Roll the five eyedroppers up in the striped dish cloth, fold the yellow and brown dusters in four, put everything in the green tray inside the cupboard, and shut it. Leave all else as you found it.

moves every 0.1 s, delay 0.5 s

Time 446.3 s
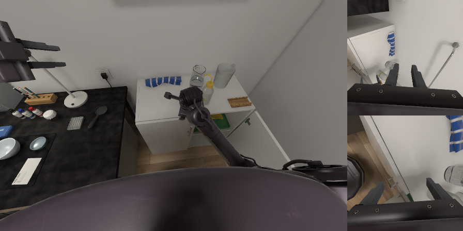C558 R511630343495592540521462590099e567622261 L417548330529553580494418557028e368547217

B511495516
B523490533
B535486548
B543483558
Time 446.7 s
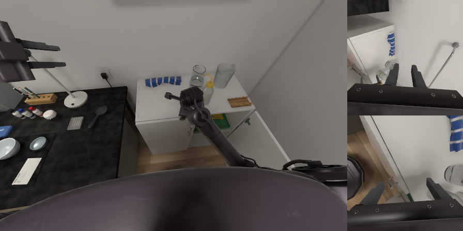C558 R512630343495592540521462590099e567622261 L417548330529553580494418557028e368547217

B548481564
B547481564
R500498498 B543483559
B536486549
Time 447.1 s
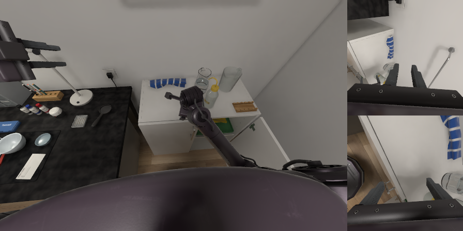C557 R512630344495591540521461590099e567622259 L417547331529553580494418557028e368547220

B526490536
B513495519
hold
hold
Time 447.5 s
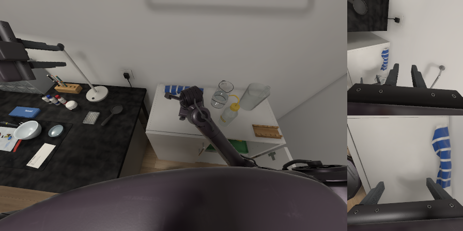C558 R511630342495592540521462590099e566621260 L417548330529554579494418557028e368547216

hold
hold
hold
hold
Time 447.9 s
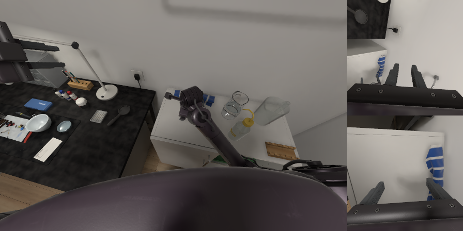C558 R512630341495592540521462590099e567621259 L417548329529553579494418557028e368547215

hold
hold
hold
hold
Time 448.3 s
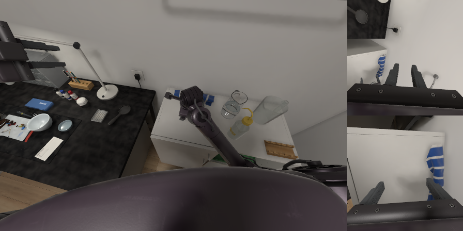C558 R512630343495592540521462590099e567622261 L417547331529553580494418557028e368547218

R506500508499500500500
R513500517497500501500
R518501525495500502500
R521501531494500502500
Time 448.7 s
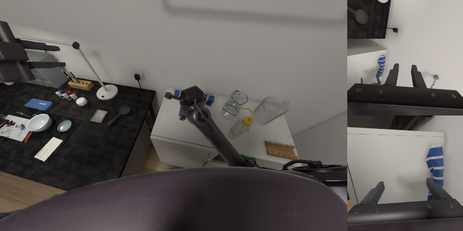C558 R512630343495592540521462590099e567622261 L417548330529553580494418557028e368547217

R523501535494501501500
R523503537494501501500
R522504539493501502500
R520505538493500502500
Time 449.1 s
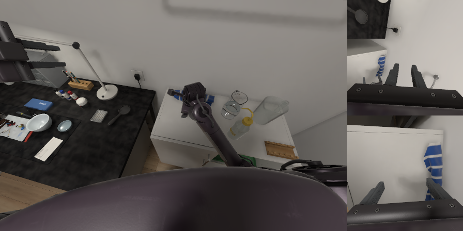C558 R515630348495593537522465591099e563622261 L417548330529553580494418557028e368547217

R517507535493500502500
R514511531494501501500
R511513525495501501500
R509513520496500501500
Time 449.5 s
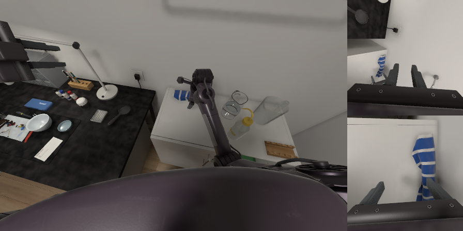C558 R525632364492596527523475594099e552620269 L417548330529553580494418557028e368547217

R506510514498500501500
R504507509499500500500
R502503504499500500500
R502500501
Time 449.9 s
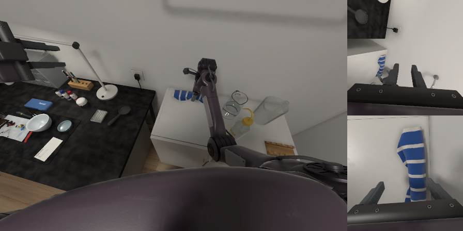C558 R531636379490598516524487596099e546612283 L417548330529553580494418557028e368547217

hold
hold
R501506502
R501513504498500501500
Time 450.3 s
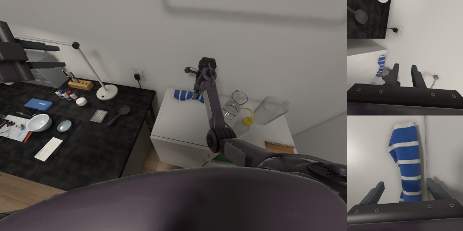C558 R533640385489599512524491597099e545607290 L417548330529553580494418557028e368547216

R501516504
R501515503498500500500
R501515501
R501513500
R501512499499500501500
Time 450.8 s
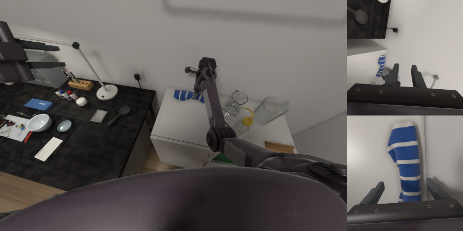C558 R533643386488599511524492597099e544606291 L417548330529553580494418557028e368547217

R501512499
R501511499
R501510499
R501505499
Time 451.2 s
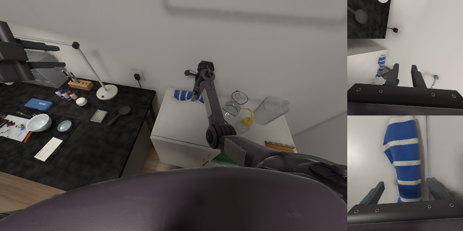C558 R533649387488599508524495597099e544605292 L417548330529553580494418557028e368547216

hold
hold
R501499499500500500497
R501500500500500500496
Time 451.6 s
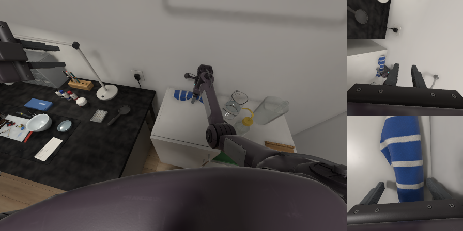C558 R533655387487599507524496597099e544605292 L417548330529553580494418557028e368547216

R501500501
hold
R502499500500500500497
R502499500
R501500501500500500497
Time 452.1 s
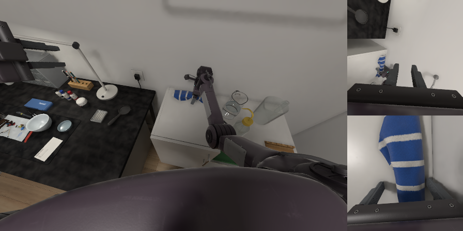C558 R533656387487599507524496597099e544605292 L417548330529553580494418557028e368547216

hold
R501499500500500500497
R502499500
R501500500500500501497
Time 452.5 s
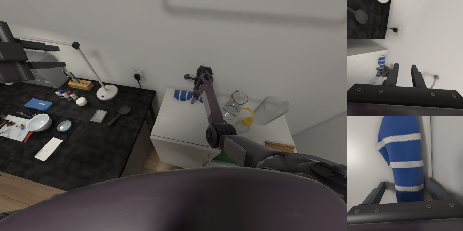C558 R533656388488599507524496597092e544604293 L417548330529553580494418557028e368547216

R501500500
R501499500500500500497
hold
R501499499500500500497
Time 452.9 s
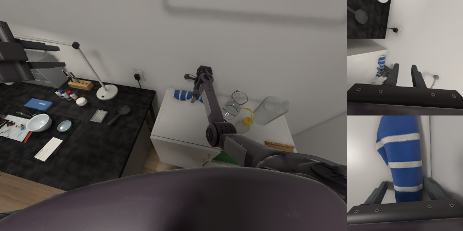C558 R533656388488599507524496597086e544604294 L417548330529553580494418557028e368547216

hold
R501499499501500500497
hold
R501499499500500500497
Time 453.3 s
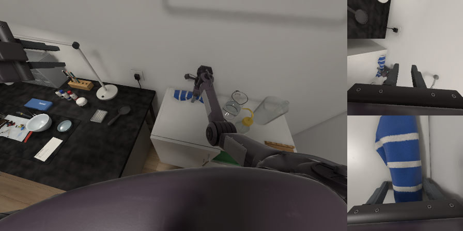C558 R534657389487599507524497597080e544603294 L417548330529553580494418557028e368547216

hold
R501500499500500500497
hold
R501499499500500500497
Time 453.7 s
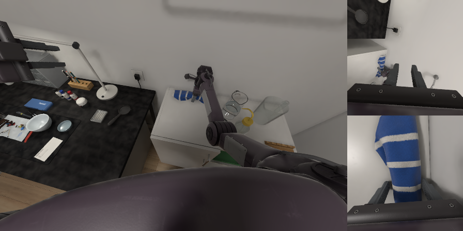C558 R534656389487599507524496597074e544603294 L417548330529553580494418557028e368547216

hold
R501499499500500500497
hold
R501499499500500500497
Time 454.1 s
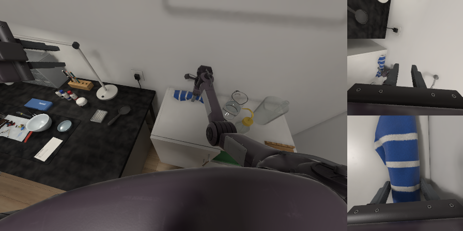C558 R534656389487599507524496597068e544603294 L417548330529553580494418557028e368547216

hold
R501499499500500501497
hold
R500500499500500500497
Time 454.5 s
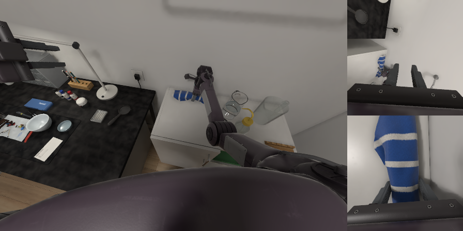C558 R534656389488599507524496597062e544603294 L417548330529553580494418557028e368547216

hold
R501499499500500500497
hold
R501499498500500500497
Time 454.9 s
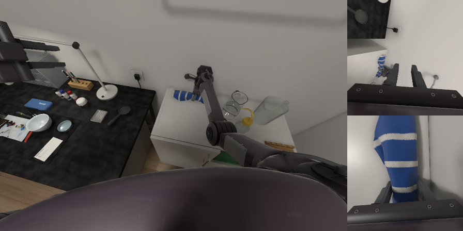C558 R534656389487599507524497597056e544603294 L417548330529553580494418557028e368547216

hold
R501500499501500500497
hold
R501499499500500500497
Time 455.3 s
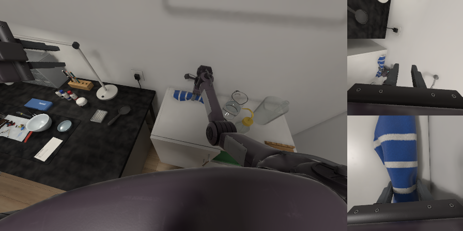C558 R534656389487599506524497597050e544603295 L417548330529553580494418557028e368547216

hold
R501499499500500500497
hold
R501499499500500500497
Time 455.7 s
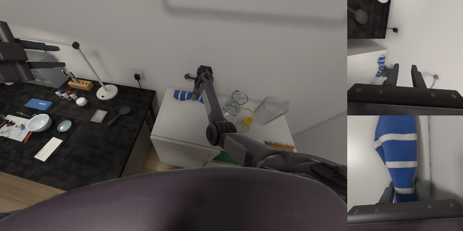C558 R534657389488599507524496597044e544603294 L417548330529553580494418557028e368547216

hold
R501500499500500501497
hold
R501500498500500500497
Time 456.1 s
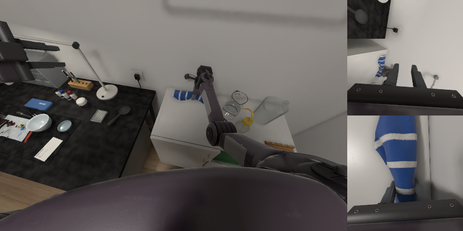C558 R534656389488599507524496597039e544603294 L417548330529553580494418557028e368547216

hold
hold
R501501499500500500497
hold
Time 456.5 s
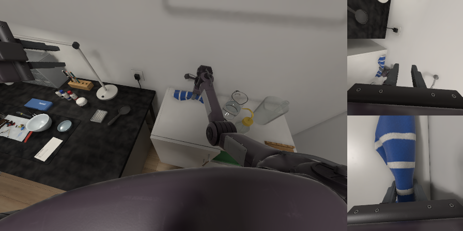C558 R534656389487599507524496597033e544603294 L417548330529553580494418557028e368547216

R501501499
hold
hold
hold
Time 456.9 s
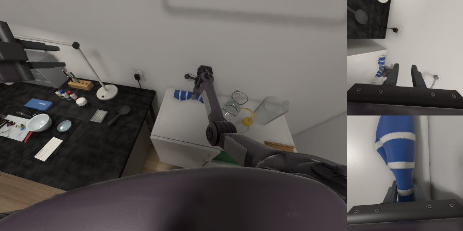C558 R534656389487599507524496597031e544603294 L417548330529553580494418557028e368547217

R501495499
R501488498
R501484498501500500500
R500483497501500500497
R500482497501500500500
R500482496502500500500
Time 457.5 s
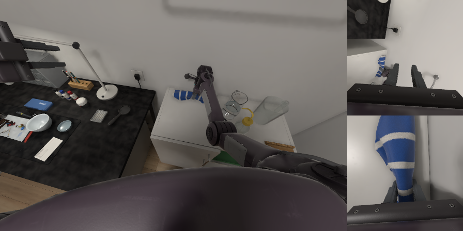C558 R534656389487599507524496597030e544603295 L417548330529553580494418557028e368547217

R499480495503500499496
R498477493503500499508
R497476491503500500500
R497482492502500500500
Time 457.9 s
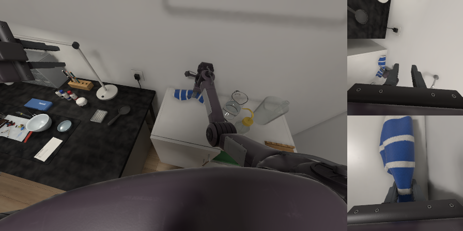C558 R534649388488599508524495597028e544604294 L417548330529553580494418557028e368547216

hold
hold
R501500499500500500500
hold
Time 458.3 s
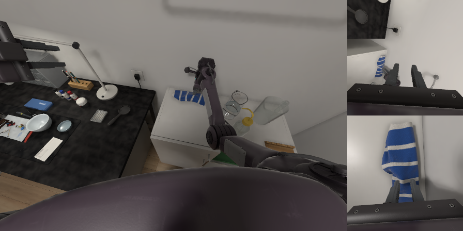C558 R533641387489599512524491597024e544606291 L417548330529553580494418557028e368547216

hold
hold
hold
hold
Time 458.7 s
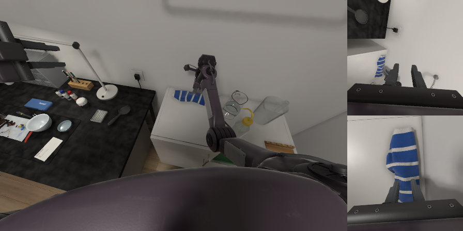C558 R532637385489598514524489596026e544607290 L417548330529553580494418557028e368547217

hold
R504503499499500500535
R507507499498500501540
R506509500498500501540
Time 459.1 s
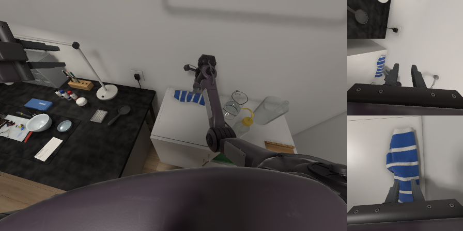C558 R532637385489598514524489596026e544607290 L417548330529553580494418557028e368547217

R503508501498500501540
R502507501498500500540
R502507500498500500540
R502509500498500501532
R501511500
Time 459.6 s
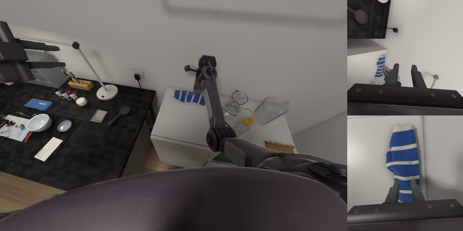C558 R533638385489599512524491597029e545607290 L417548330529553580494418557028e368547217

R501512500499500500500
R501512499499500500500
R501511499
R500512499
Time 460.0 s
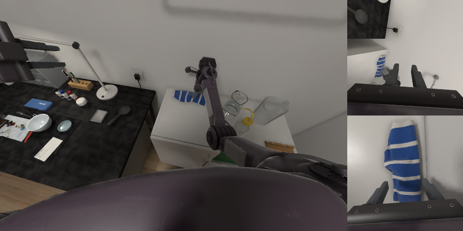C558 R534642385488599509524494597086e544606292 L417548330529553580494418557028e368547216

R501513499499500500500
R501512499
R501511499499500501500
R501510499
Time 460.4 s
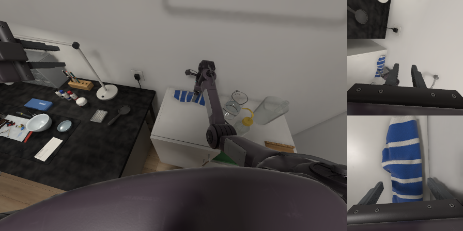C558 R534648386487599507524497597104e544605292 L417548330529553580494418557028e368547216

R501505499
hold
hold
hold
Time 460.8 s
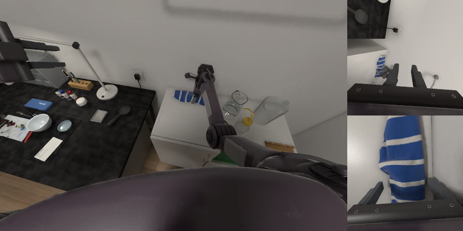C558 R534653386488599506524498597104e544605292 L417548330529553580494418557028e368547216

R501500499500500500497
hold
hold
R501499500
hold
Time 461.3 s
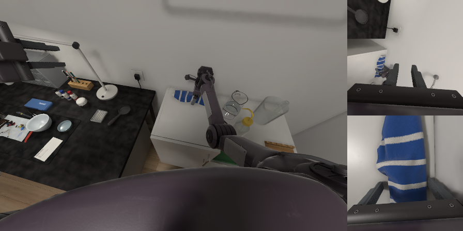C558 R534656386487599505524498597104e544605292 L417548330529553580494418557028e368547216

R501499499500500500497
hold
R501499499500500500497
hold
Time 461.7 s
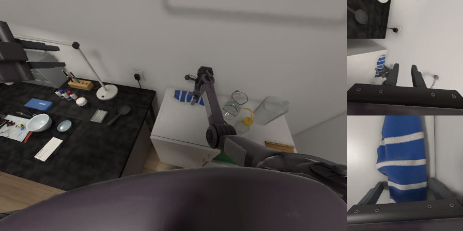C558 R534656386487599505524498597103e544605292 L417548330529553580494418557028e368547216

R501499499500500500497
hold
R501500499501500500497
hold
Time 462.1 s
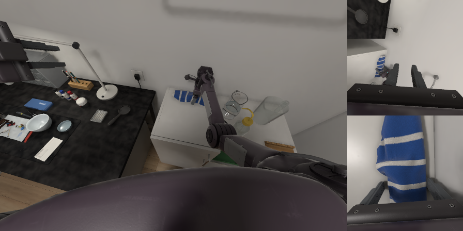C558 R534656386487599505524499597095e544605293 L417548330529553580494418557028e368547216

R501499499500500500497
R501499499
R501500499500500500497
hold
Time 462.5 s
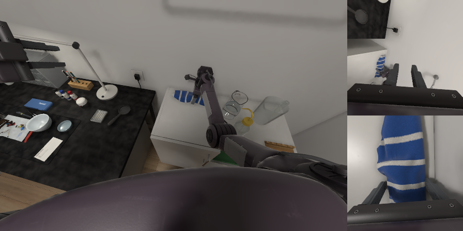C558 R534656386487599505524498597089e544605293 L417548330529553580494418557028e368547216

R501499499500500500497
hold
R501499499500500501497
hold
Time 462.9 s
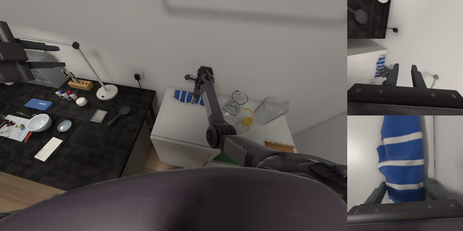C558 R534656386487599505524498597083e544605293 L417548330529553580494418557028e368547216

R500499499500500500497
hold
R501499499500500500497
hold
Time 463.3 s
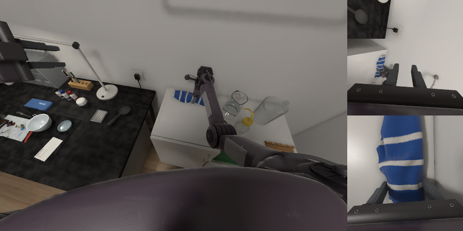C558 R534656386487599505524498597077e544605293 L417548330529553580494418557028e368547216

hold
R501500499500500500497
hold
R501500500500500500497
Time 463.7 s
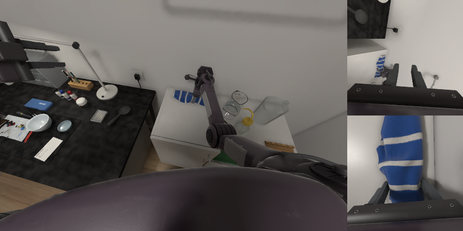C558 R534656386487599505524498597071e544605293 L417548330529553580494418557028e368547216

hold
R501499499500500500497
hold
R501499499500500500497
